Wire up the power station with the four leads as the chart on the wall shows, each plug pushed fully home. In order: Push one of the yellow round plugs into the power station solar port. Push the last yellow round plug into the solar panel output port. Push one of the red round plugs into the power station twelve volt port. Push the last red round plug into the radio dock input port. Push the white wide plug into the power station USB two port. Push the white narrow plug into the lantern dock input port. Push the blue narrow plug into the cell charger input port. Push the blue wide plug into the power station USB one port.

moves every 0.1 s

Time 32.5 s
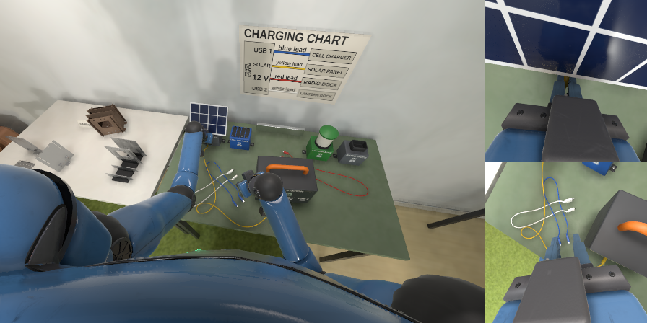C558 R501661324473585546585499552028e552656240 L453699403507591540599500483010e449643300

L501501508502500500500
hold
L501501508
hold
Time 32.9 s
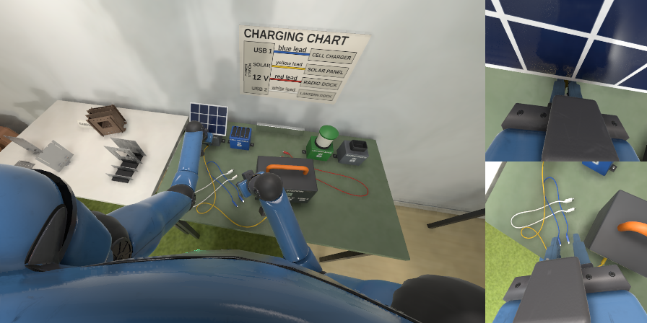C558 R501661324473585546585499552028e552656240 L453699403507591540599500483010e449643300

L501501507
L501501508
hold
hold
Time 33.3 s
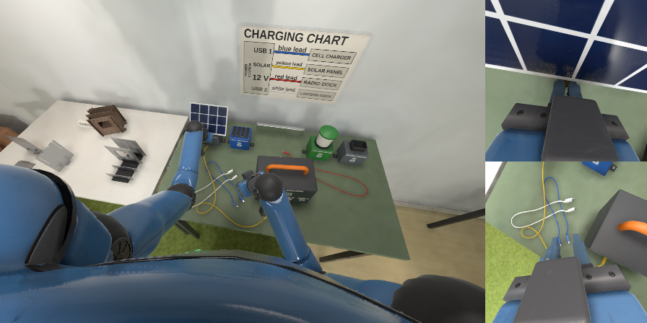C558 R501660324473585546585499552028e552656241 L453699404507591540599500483010e449643301

L500502502501500500500
L500501502502500500518
hold
hold
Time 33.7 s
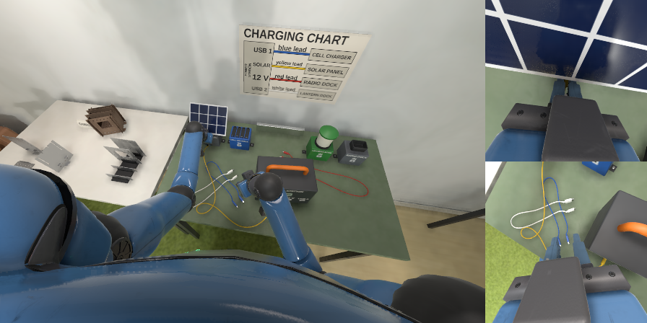C558 R501661324473585546585499552028e552656240 L453699403507591541599500483013e449643299

hold
hold
hold
hold
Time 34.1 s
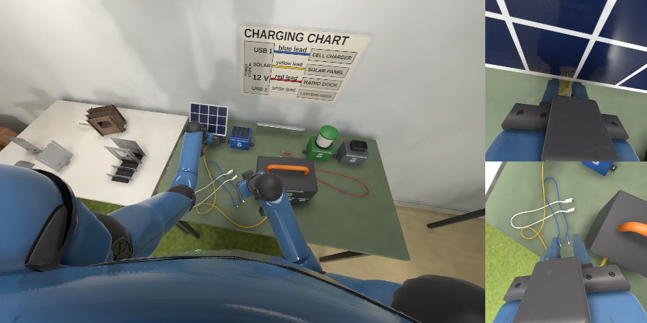C558 R501661324473585546585499552028e552656240 L453699403507591541599500483028e449643299

hold
L501497498
L501491494
L499486490
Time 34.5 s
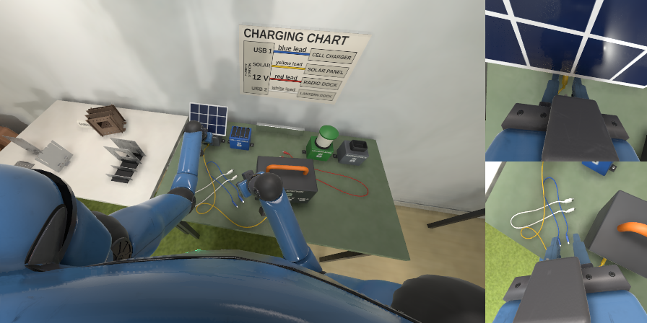C558 R501661324473585546585499552028e552656239 L453696401507591541599500483028e449644297

L498482488
L496481485503499500500
L495480483506498500500
L493472480510496500500
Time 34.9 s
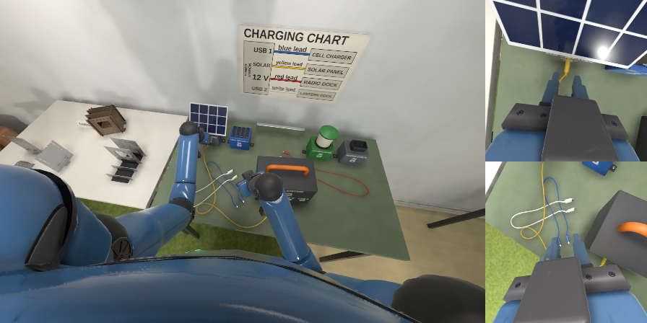C558 R501661324473585546585499552028e552656240 L451688395506589546599501485028e449648289

L491461478514495499500
L491456478516494499500
L491456481517493499500
L493464486514495499500
